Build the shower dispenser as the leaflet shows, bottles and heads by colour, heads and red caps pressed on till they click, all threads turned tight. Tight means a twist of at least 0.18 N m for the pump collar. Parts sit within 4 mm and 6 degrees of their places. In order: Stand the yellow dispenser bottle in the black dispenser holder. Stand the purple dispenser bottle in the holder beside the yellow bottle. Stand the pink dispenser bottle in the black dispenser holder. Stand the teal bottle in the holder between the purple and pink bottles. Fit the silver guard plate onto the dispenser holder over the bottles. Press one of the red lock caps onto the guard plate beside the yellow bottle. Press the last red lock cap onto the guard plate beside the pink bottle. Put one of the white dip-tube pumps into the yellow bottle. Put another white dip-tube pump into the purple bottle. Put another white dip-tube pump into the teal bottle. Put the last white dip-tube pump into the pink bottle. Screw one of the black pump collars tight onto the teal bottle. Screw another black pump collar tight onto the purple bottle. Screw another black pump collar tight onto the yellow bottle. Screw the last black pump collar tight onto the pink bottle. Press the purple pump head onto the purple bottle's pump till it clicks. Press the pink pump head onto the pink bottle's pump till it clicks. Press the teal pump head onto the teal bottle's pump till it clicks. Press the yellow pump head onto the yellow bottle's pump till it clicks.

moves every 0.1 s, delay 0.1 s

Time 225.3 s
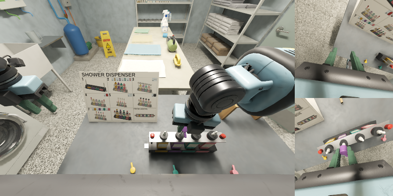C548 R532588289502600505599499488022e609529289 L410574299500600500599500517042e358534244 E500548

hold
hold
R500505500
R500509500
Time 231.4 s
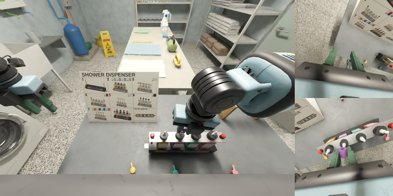C548 R532589289498600502599502486022e611532288 L410574299500600500599500517042e358534244 E500548

R500491500
R500496500499500499500
hold
hold
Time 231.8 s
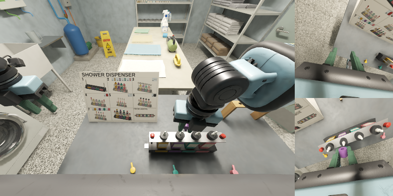C548 R532585288500600500599500486022e610529289 L410574299500600500599500517042e358534244 E500548

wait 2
R508498504500495500500
R517495508500488500500
R528493512500481500500e526500480
R537491516500475500500
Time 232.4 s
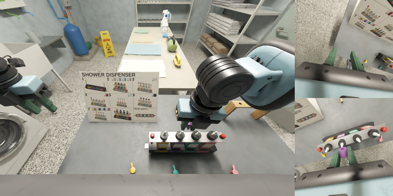C548 R536584290500600500600500495022e613530286 L410574299500600500599500517042e358534244 E500548

R542489519500471500500
R544489519500469499500
R542492519500468498500
R539494518501468496500
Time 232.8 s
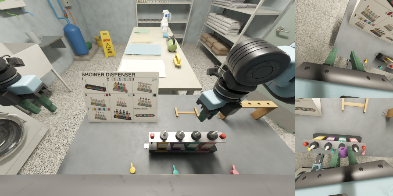C548 R553579298500600500593500536022e627532274 L410573299500600500599500517042e358534244 E500548

R537497517502468495500
R535500516502468495500e511502483
R534501516502468494500e511500483
R533501516502468493500
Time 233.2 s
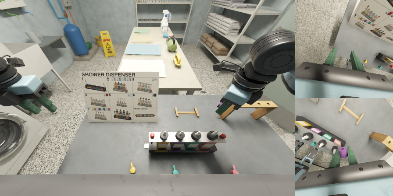C548 R570578306505600504565494575022e633534265 L410574299500600500599500517042e358534244 E500548

R532503515501469493500
R532502515501469493500
R532502515500469492500
R532502515500469491500
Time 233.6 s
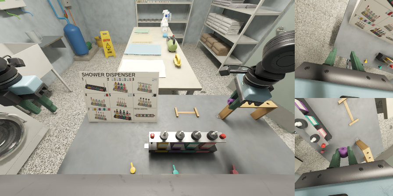C548 R584579313511599510523488597022e637536259 L410574299500600500599500517042e358534244 E500548

R532502515499469490500
R533502515499469490500
R533502516500469490500
R532503516501470489500
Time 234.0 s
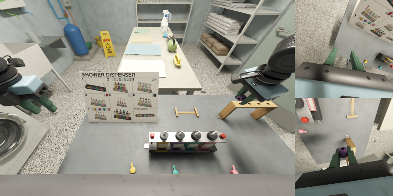C548 R598580320519597516475489596022e640538254 L410574299500600500599500517042e358534244 E500548

R531504516504472488500
R530505516509474487500
R528506515514476486500
R526506515517479486500
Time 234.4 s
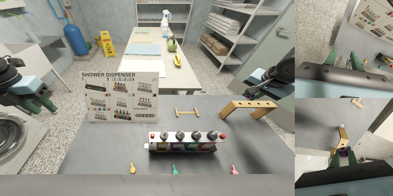C548 R612582328526591532435491576022e643540247 L410574299500600500599500517042e358534244 E500548

R524506515519482486500
R522506514521484485500
R521505513523486484500
R520504512523488484500
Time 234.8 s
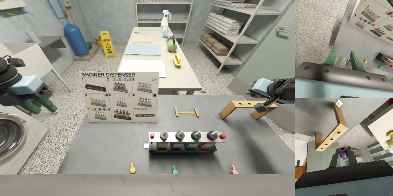C548 R623584335530571564415490551022e646544233 L410574299500600500599500517042e358534244 E500548

R516505510521490486500
R512507508520492488500
R509508506519493489500
R507509504518494490500
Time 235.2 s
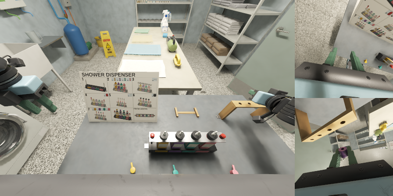C548 R631587339530540587406495535022e647545224 L410574299500600500599500517042e358534244 E500548

R505510504517495491500
R502510503516495493500
R499510502515495494500
R498507501511497496500
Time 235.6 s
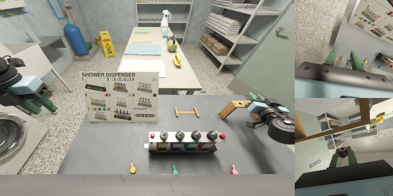C548 R633592341526513596404499526022e647547226 L410574299500600500599500517042e358534244 E500548

R498504500506498498500
R500501500503499499500
hold
hold
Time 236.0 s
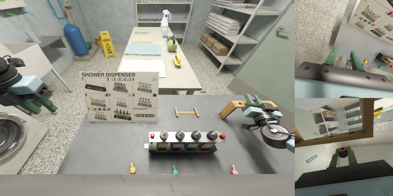C548 R632594341523501597403500523022e646549230 L410574299500600500599500517042e358534244 E500548

hold
hold
R498506500
R497512501
R497513501
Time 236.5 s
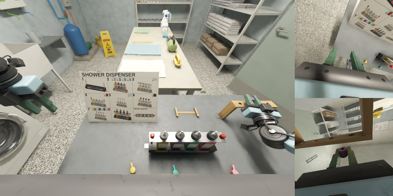C548 R632596341523501597403500523022e646549230 L410574299500600500599500517042e358534244 E500548

R498512500499500500500
R499510500
R500506500
hold
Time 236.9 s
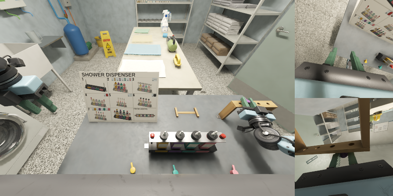C548 R631601341523502597403500523022e646551233 L410574299500600500599500517042e358534244 E500548

R500501500
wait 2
R500501500500500501529
hold
R500500500500500500500
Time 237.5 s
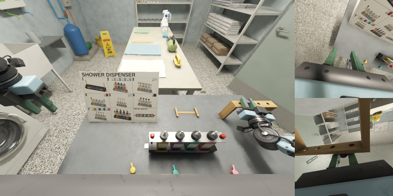C548 R631601341523502597403500523030e646551234 L410574299500600500599500517042e358534244 E500548

hold
hold
hold
R501495500497500501500
R501488500492501502500
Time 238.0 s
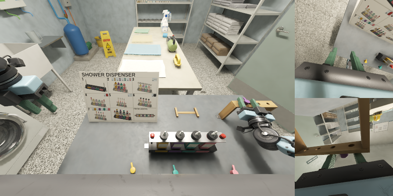C548 R631601341523502597403500523051e646551234 L410574299500600500599500517042e358534244 E500548

R501484500488501502500
R500487500484499503500
R500491500481499504500
R499494499482499504500
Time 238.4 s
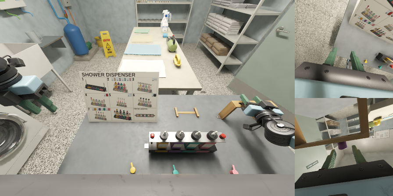C548 R632596341523519595403501523051e647547227 L410574299500600500599500517042e358534244 E500548

R498496499483498504500
R499498499482498503500
R500498499482498503500
R499499498482498504500
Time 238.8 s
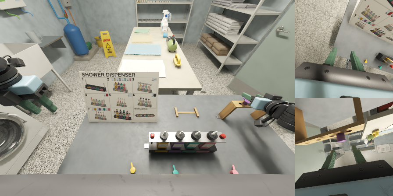C548 R631593341519545587402502521051e647545224 L410574299500600500599500517042e358534244 E500548

R498500498481497504500
R498500498479497504500
R498499496475496505500
R497499495472495506500
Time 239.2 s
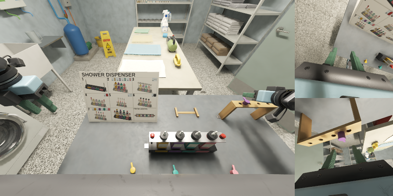C548 R631592340514568572401503517051e647544227 L410574299500600500599500517042e358534244 E500548

R497500494470495505500
R497502493469495504500e492496541
R497503493471495504500
R498502494475496503500
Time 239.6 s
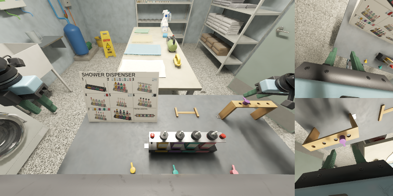C548 R630592338504593536400501508051e644544242 L410574299500600500599500517042e358534244 E500548

R499503494480497502500
R499501495485498501500
R500501497490499500500
R500501499494499500500
